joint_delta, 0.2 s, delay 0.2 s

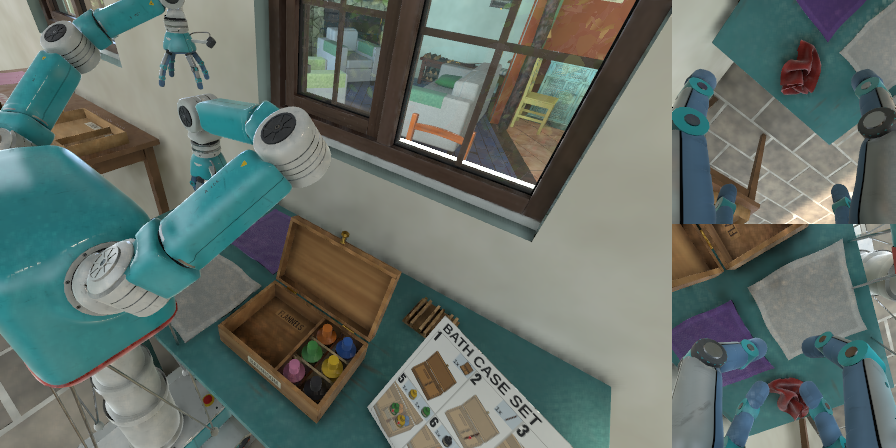R joints 122 52 -84 120 124 -79 -21, 310 -93 339, 0 1 -100, -34 94 1, 42, tips 0 -27 123, 28 0 123, 0 28 123, -27 0 123. L joints 121 55 -83 58 -65 116 -57, 503 277 504, -1 1 -100, 0 -100 -1, 126, tips 0 73 123, 73 0 123, 0 -73 123, -73 0 123. Torso joints 462. Base. Camera -62 -702 811, 66 44 -61, 61 -79 10

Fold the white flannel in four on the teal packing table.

R499491503493500499494501t500500500i500500500m500500500r500500500 L500521503518502498509500 B496498517
